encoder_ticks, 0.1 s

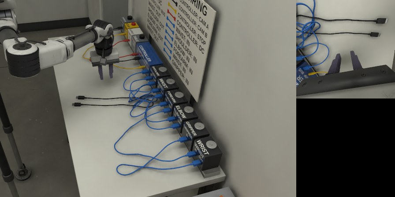R joints 83 96 -95 127 91 -80 -45, 611 -125 885, 5 3 -100, -100 3 -5, 30. Torso joints 639. Base. Camera 383 -1231 1696, 28 72 -64, 95 -32 6
2995,3136,971,3494,3085,1141,1536,30,639,0,0,2048

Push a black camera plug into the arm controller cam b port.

3045,3135,973,3515,3113,1109,1283,30,639,0,0,2048
